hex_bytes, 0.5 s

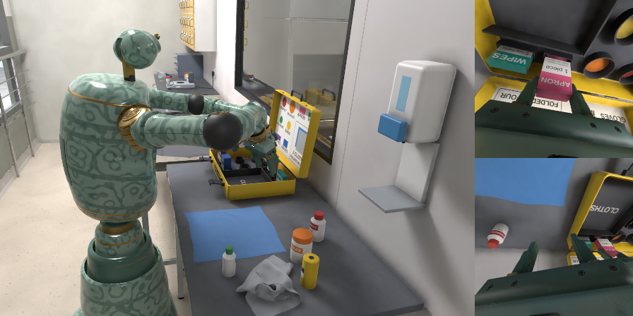R 110 479 1088, 29 94 21, -58 0 81, 64. L 172 556 1365, 41 91 11, -26 0 97, 56. Base. Camera 663, 1 38 93, 100 -3 0

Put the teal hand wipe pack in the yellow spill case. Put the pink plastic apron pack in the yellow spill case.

8008008008008008006A08167FC838800800800898800800800
